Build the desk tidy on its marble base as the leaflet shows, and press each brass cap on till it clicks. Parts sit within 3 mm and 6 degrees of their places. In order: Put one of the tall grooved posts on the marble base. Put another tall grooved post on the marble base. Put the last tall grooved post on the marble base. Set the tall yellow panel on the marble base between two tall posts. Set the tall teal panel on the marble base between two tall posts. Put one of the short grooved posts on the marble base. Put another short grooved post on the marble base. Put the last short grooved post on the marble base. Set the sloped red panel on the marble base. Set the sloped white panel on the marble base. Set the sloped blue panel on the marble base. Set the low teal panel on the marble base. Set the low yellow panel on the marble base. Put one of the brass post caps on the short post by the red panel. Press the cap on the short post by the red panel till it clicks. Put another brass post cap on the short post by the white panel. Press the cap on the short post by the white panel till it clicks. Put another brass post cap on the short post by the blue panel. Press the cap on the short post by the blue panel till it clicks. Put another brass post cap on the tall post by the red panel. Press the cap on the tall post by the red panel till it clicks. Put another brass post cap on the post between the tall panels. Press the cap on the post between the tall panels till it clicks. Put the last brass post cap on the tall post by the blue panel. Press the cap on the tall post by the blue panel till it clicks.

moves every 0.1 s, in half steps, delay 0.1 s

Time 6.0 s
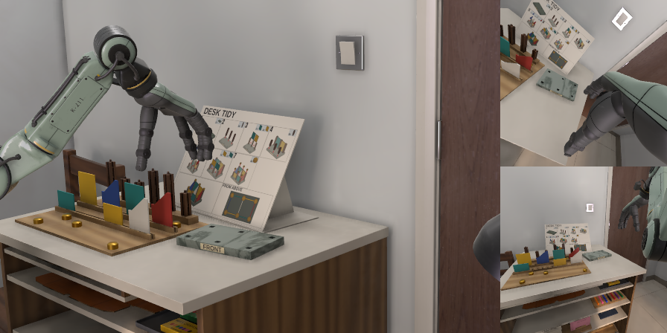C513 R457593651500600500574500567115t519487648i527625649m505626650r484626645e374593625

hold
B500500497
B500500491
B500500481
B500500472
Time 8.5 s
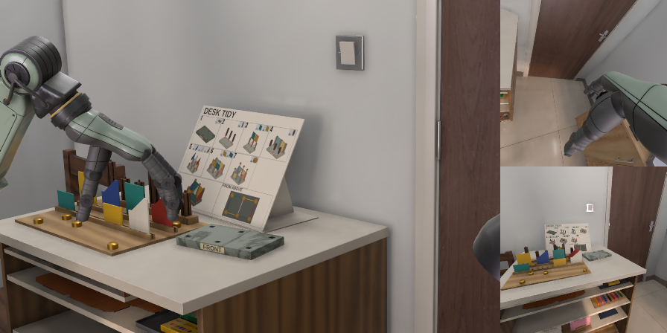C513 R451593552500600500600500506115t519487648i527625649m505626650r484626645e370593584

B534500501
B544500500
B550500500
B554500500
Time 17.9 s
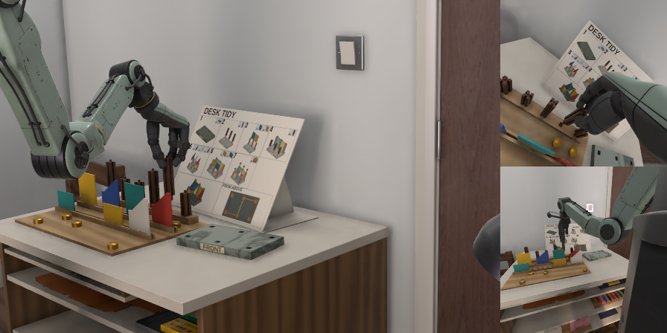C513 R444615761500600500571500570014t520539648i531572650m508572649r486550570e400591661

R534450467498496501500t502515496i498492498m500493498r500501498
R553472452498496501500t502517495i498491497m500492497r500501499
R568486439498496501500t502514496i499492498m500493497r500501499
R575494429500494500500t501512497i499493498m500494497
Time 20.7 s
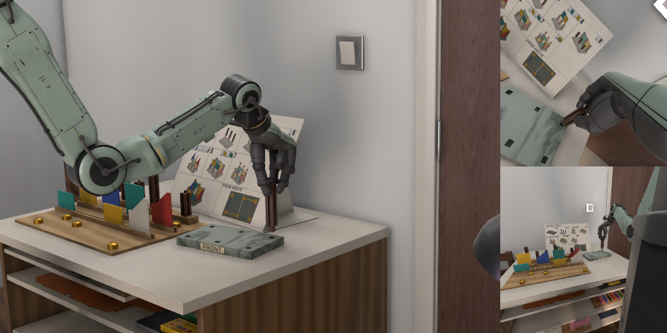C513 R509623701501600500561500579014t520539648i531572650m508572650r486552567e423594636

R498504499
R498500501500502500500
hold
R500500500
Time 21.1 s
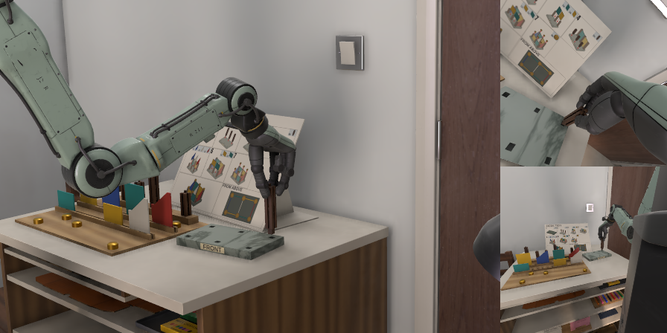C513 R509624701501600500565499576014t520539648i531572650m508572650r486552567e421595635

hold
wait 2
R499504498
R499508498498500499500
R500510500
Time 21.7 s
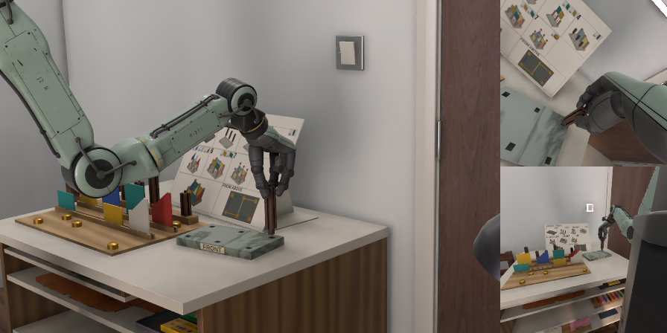C513 R509625701501600500565499576014t520539648i531572650m508572650r486552567e421595635

R498510501499500498500
R500512500
R500512500
R499510498
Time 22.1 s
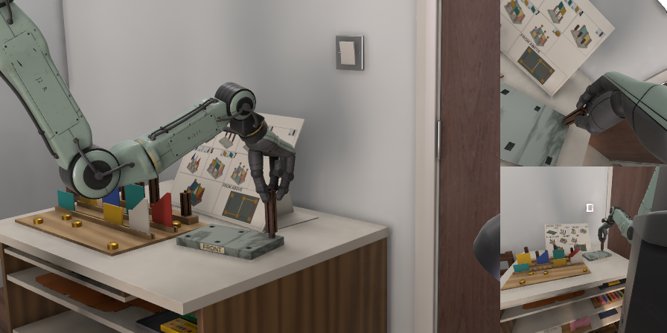C513 R509627701502600499565499576014t520539648i531572650m508572650r486552567e420595635

R499510498
R500510500
R500508500
hold
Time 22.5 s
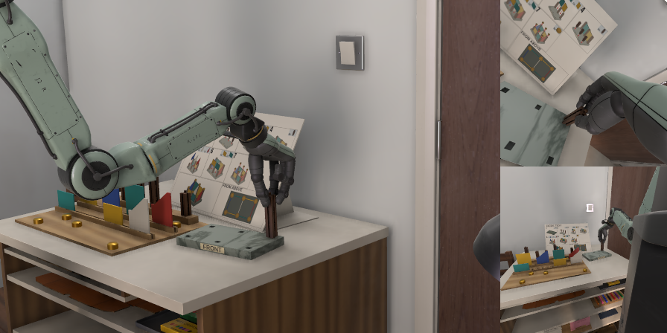C513 R508629701502600499565499576014t520539648i531572650m508572650r486552567e419596635

hold
Rt501510497i499495498
Rt501505499i500498499m500497499
Rt500499500i500501500m500501500
hold
Ri500501500m500501500
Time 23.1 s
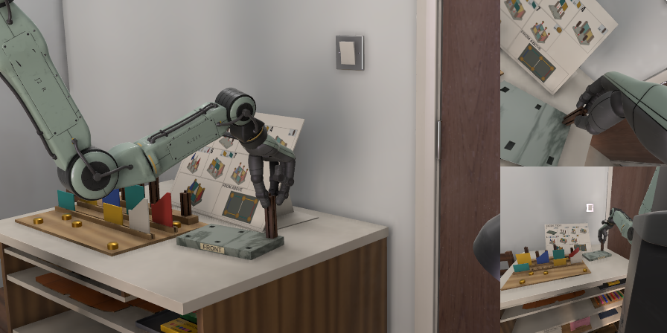C513 R508630701502600499565499576016t520538649i531573650m508573650r486552567e419596635

Rt500499500i500501500m500501500
Rt500498500i500502500m500502500
Rt500495500i500506500m500506500r500499502
Rr500498506
Rt500498500r500497508
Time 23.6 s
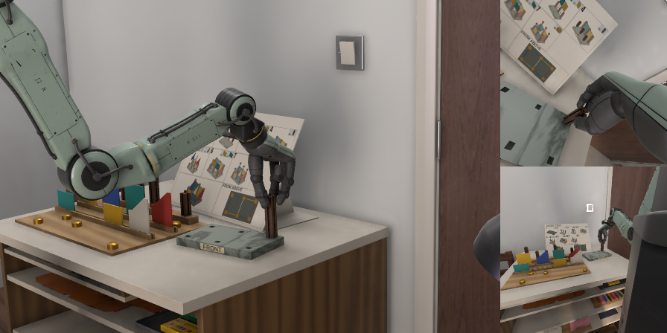C513 R508629701502600499565499576022t520535649i531576650m508576650r486551568e419596635

Rt500501500i500501500m500500499r500498508
R500492500t500499500i500501500m500501500r500499506
R500482500t500499500m500501500r500500504
R495468505
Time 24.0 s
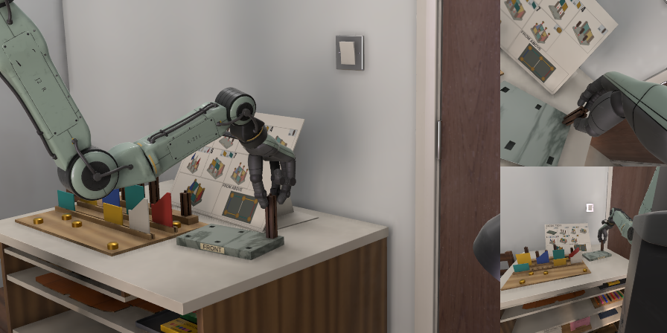C513 R508629701502600499565499576027t520533649i531580650m508579650r486548577e419596635

R489456512
R477456521r500500501
R464462533501502502500
R448474550
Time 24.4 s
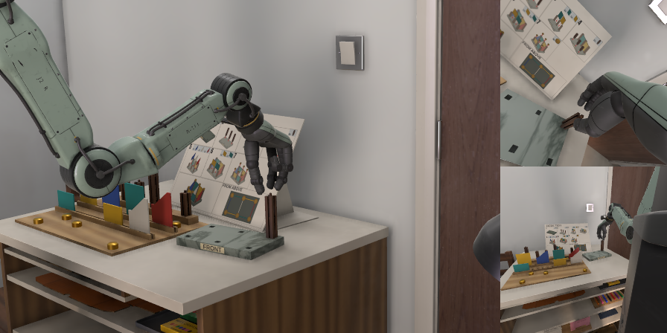C513 R506621703502600500565499576029t519532649i531580650m508581650r486548579e420595637

R435486564
R425494571
R421498574500502500500
R421498574
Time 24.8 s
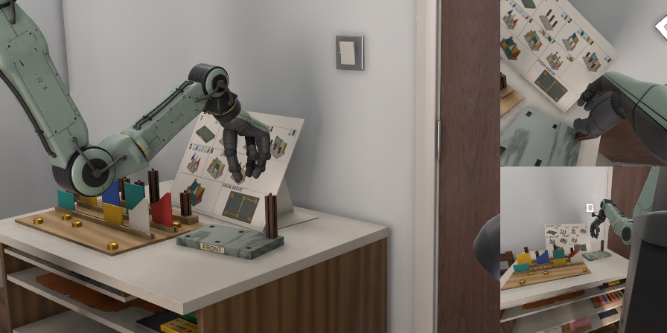C513 R492617716502600500566499575029t519532649i531580650m508581650r486548580e415596641

R423498574501502502500
R425498573
R428498570
R428498570
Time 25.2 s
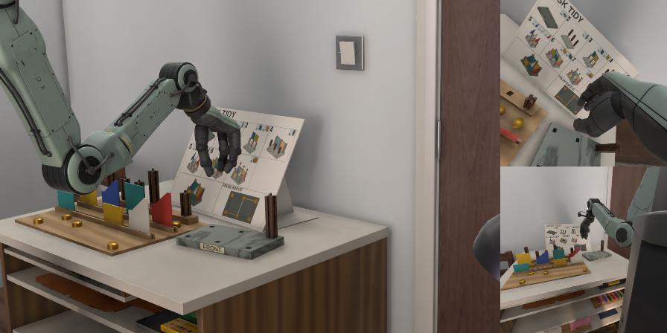C513 R475616733501600499567500574029t519532649i531580650m508581650r486548580e409596647

R425500571501502502500
R421498574
R421496574
R423498574
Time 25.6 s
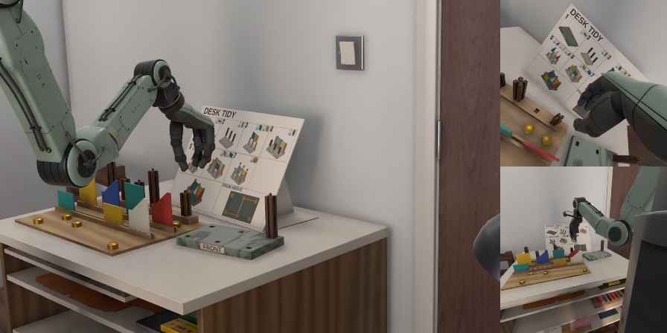C513 R458616749501600499568500573029t519532649i531580650m508581650r486548580e405594654

R423500574502502501500
R426500569
R433500563
R448504550
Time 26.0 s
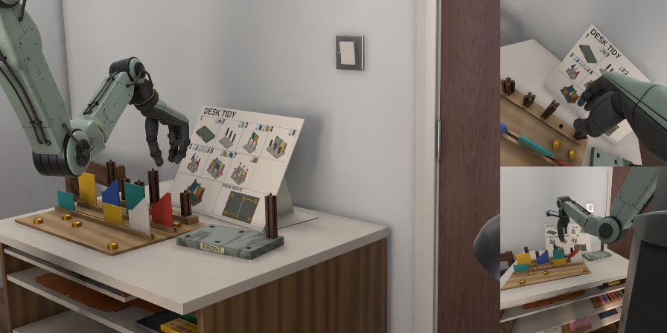C513 R441616765500600500569500572029t519532649i531580650m508581650r486548580e400590663

R464506535
R478508519
R491508507
R498506501
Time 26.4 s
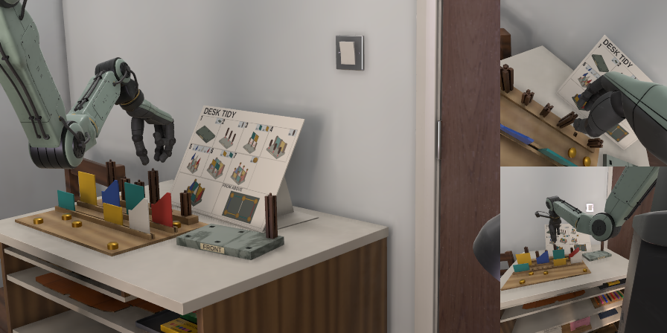C513 R432617773500600500569500572029t519532649i531580650m508581650r486548580e397588669

R500502500
hold
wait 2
R500506500500502500500
R500514500500504500500
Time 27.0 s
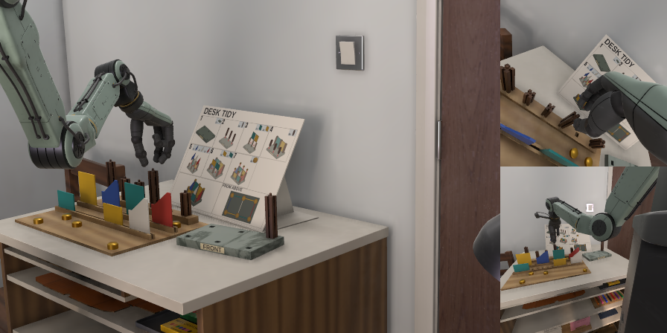C513 R432618773500600500569500573029t519532649i531580650m508581650r486548580e397588669

R499526498500504500500
R499534498500504500500
R500534500
R500528500t500502500i500498500m500498500
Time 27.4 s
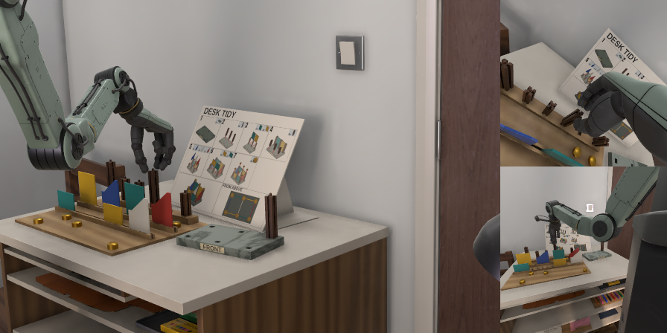C513 R432622773500600500571500571029t519532649i531580650m508581650r486548580e396589668

R500520500t500505500i500495500m500495500
R500510500m500495500
R500504500t500505500i500495500m500495500
Rt500504500i500495500m500495500
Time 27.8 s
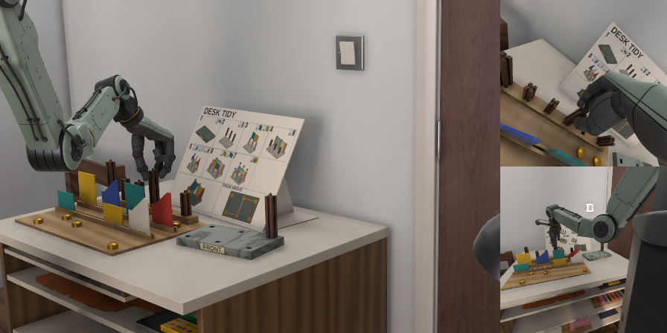C513 R432628773500600500571500570022t520536649i531576650m508577650r486548580e396589667

Rt500504500i500495500m500495500
Rt500501500i500499500m500499500
Rt500508498i499498499m500497498r500500498
Rt501515495i499495498m499495497r500500496
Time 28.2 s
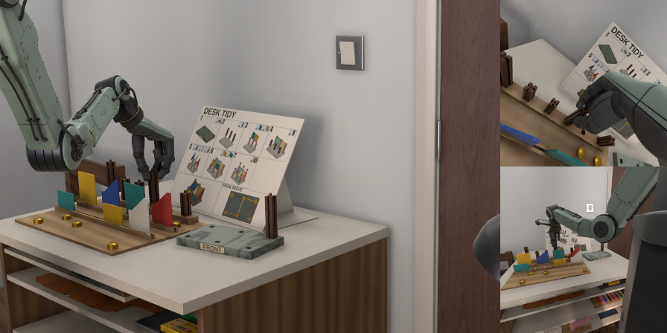C513 R432628773500600500571500570017t520537649i531573650m508573651r486548580e396589667

Rt502518494i498492497m499492496
Rr500500496
R500498500t501517495i498490497m500491497r500500497
R499488498i499490497r500500497
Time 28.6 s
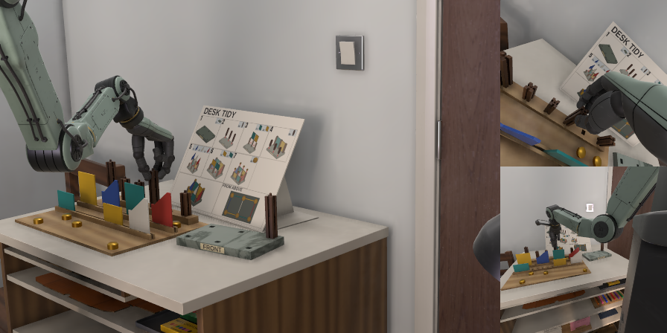C513 R432628773500600500571500570014t520540648i530574650m508573650r486548576e396589667

R499474498r500501497
R502456499
R504442499r500501497
R515440494t501512496i499494498m499494497r500501497
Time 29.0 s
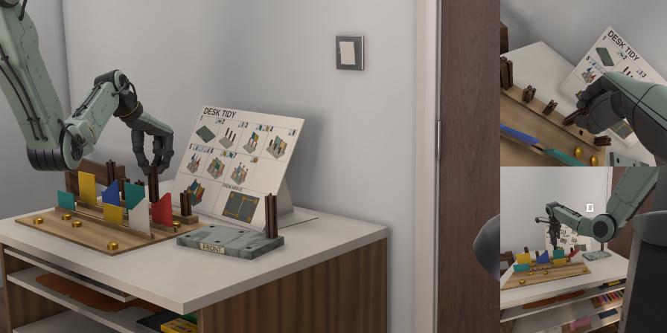C513 R432623773500600500571500570014t520539648i531573650m508572650r486549572e396589667

R530448487498498501500t501513496i499493498r500501497
R550466478498496501500t501512496i499494498r500501498
R568486468500496500500t501512497r500502498
R584504459500494500500
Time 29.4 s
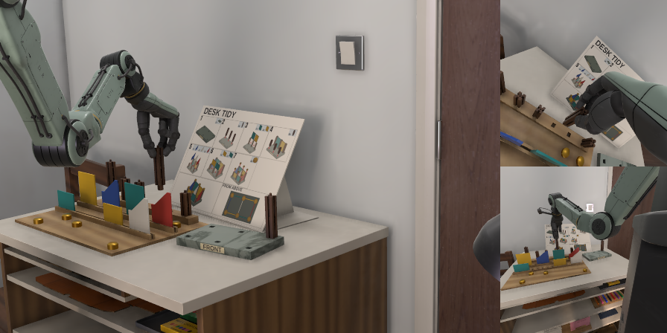C513 R439612770500600500570500571014t520539648i531573650m508572650r486551568e399587669

R593512455500494500500t501514496i499493498
R595516452500494500500t501516495i498492497m500493497
R589516448500494500500t501518494i498491497m500492497
R579516440499496498500
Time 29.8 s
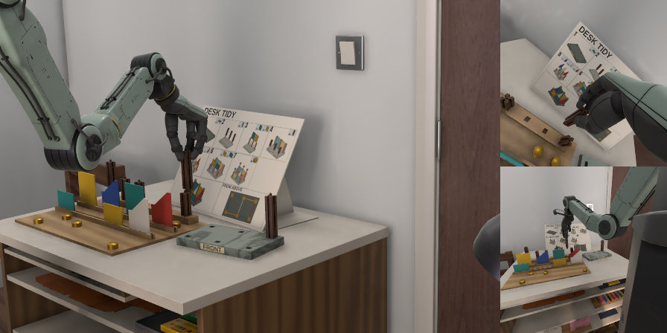C513 R458614761500600500567500574014t520539648i531573650m508572649r486552567e407589663

R566514433499496498500
R557514422499494498500
R552514412500494500500
R548514407500496500500
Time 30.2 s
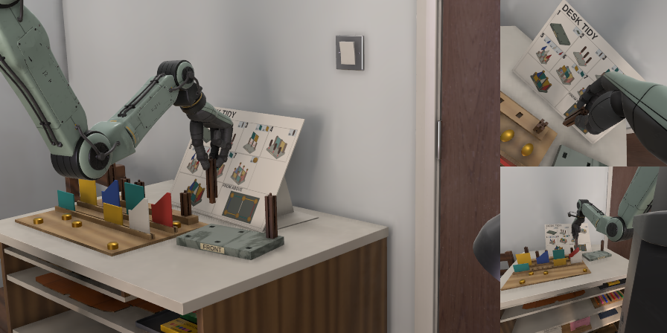C513 R474617746501600500564500577014t519539648i531573650m508572650r486552567e412592655

R548514405500496500500
R545516408500494500500
R541516416498494501500
R533514434498496499500
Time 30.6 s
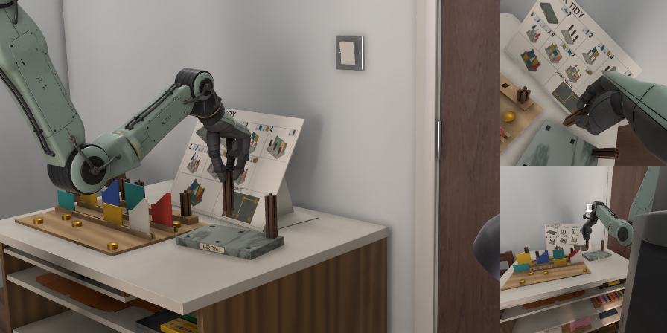C513 R484620726500600501560499580014t519539648i531573650m508572650r486552567e413596643

R524512454
R513512473
R507510488t501512497i499494498m500494498
R503506495500498500500
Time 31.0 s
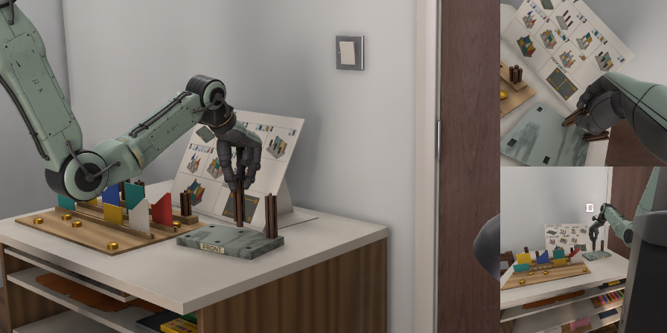C513 R490623715501600500559500581014t519539648i531573650m508572650r486552567e413597638

hold
hold
hold
hold
R501502502500498500500
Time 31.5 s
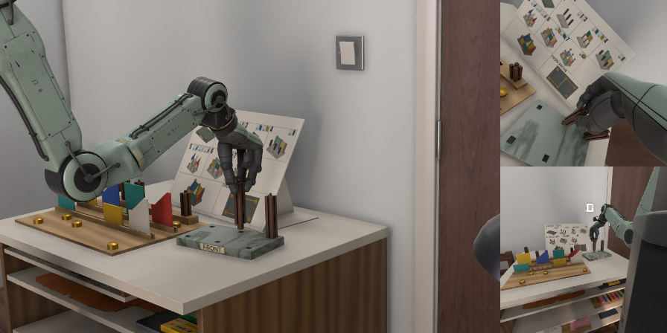C513 R490624714501600500558500581014t519539649i531573650m508573650r486552567e413597637

R501506502500492500500
R501508502500492500500
R501510502500496500500
R500510500
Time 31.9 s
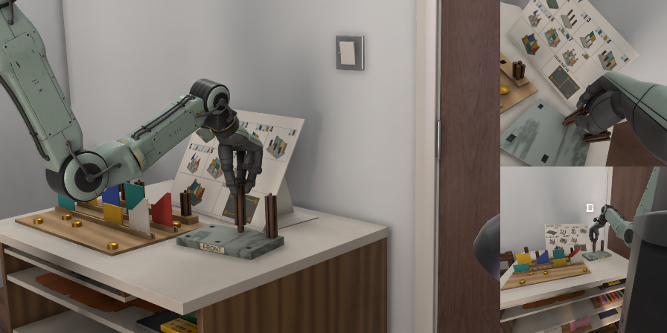C513 R490625715501600500555500584014t519539649i531573650m508573650r486552567e413597637

R500510500
R500512500
R500512500
R499512498
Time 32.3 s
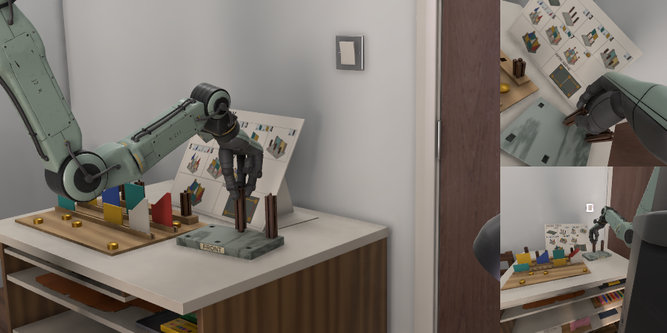C513 R490628715501600500554500584014t519539649i531573650m508573650r486552567e413597637

R499510498
hold
hold
Rt501508498i499496499m500496498
Rt500502500i500499500m500499500
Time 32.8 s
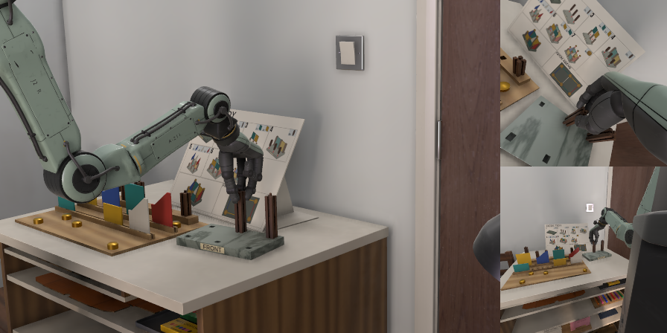C513 R490630715501600500554500584015t519539649i531573650m508573650r486552567e412598637

Rt500499500i500501500m500501500
hold
Rt500499500i500501500m500501500
Ri500501500m500501500
Rt500496500i500504500m500504500
Rt500495500i500505500m500506500r500498504
Rt500496500r500497508
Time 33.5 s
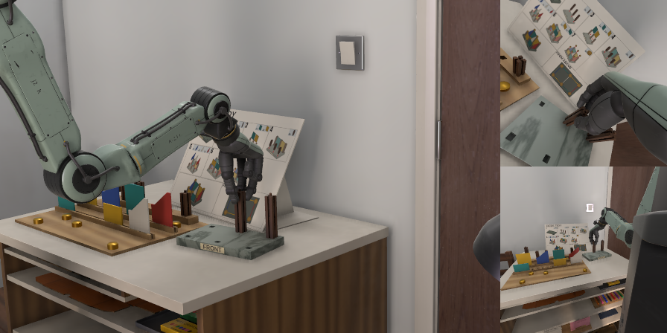C513 R490630714501600500554500584022t519535649i531577650m508576650r486552567e412598637

Rm500502500r500497509
Rr500498508
hold
R500496500i500501500m500501500r500500503
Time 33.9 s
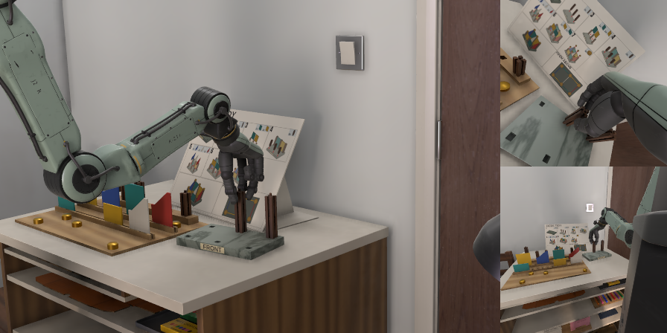C513 R490630714501600500554500584028t519532649i531580650m508580650r486548577e412598637

R500486500
R499476502
R492464509
R482454518
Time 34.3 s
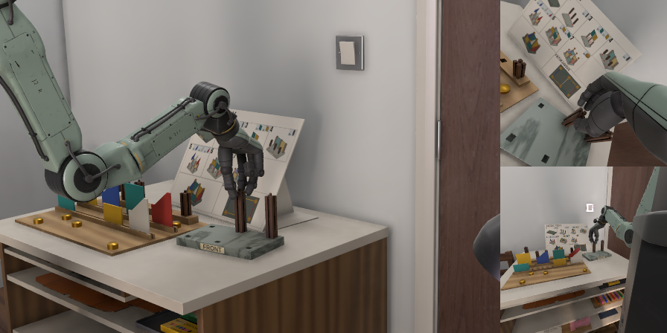C513 R490626715501600500555500584029t519532649i531580650m508581650r486549579e413597637

R468454534500502500500
R454466549
R439482563500504500500
R431492572500504500500
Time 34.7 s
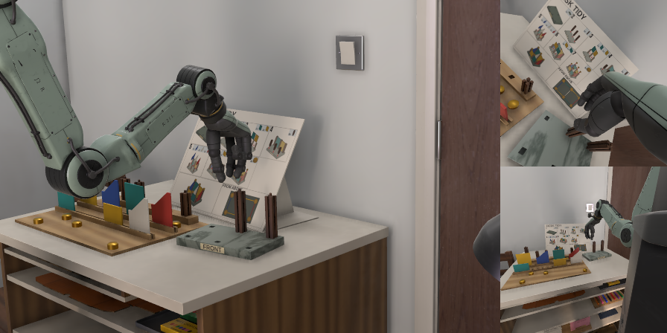C513 R482618723501600500556499583029t519532649i531580650m508581650r486549579e412596641

R426496575501504502500
R424498578501504502500
R424498578500504500500
R424498578500504500500
